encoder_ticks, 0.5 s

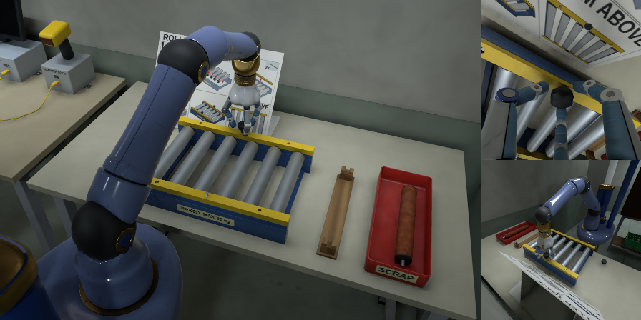R joints 12 45 8 69 -6 67 87, 629 -75 112, -1 0 -100, -1 -100 0, 44, tips 0 -30 146, 26 16 146, -25 15 146. Torso joints 537. Base. Camera -332 -387 841, 72 24 -65, 33 -94 2
2184,2563,2139,2827,1978,2810,3033,44,0,-30,146,26,16,146,-25,15,146,537,0,0,2048

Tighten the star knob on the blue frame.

2280,2578,2309,2834,1848,2821,2372,45,0,-30,147,27,16,146,-26,16,146,538,0,0,2048
